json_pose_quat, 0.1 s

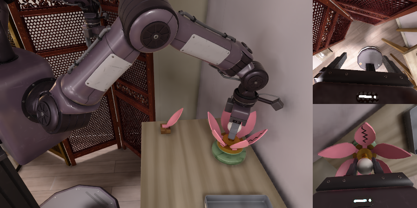R 450 -542 108, -1 7 -100, -98 -21 0, 41. L 479 146 237, 0 0 -100, 0 -100 0, 110. Base. Camera -110 -655 577, 65 51 -57, 60 -80 -3
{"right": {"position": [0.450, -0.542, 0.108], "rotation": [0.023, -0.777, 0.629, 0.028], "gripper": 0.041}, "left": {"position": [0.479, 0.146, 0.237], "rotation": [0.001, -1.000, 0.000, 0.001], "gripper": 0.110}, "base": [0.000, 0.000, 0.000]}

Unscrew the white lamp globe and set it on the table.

{"right": {"position": [0.450, -0.542, 0.117], "rotation": [0.022, -0.776, 0.629, 0.028], "gripper": 0.034}, "left": {"rotation": [0.000, -1.000, 0.000, 0.001]}}
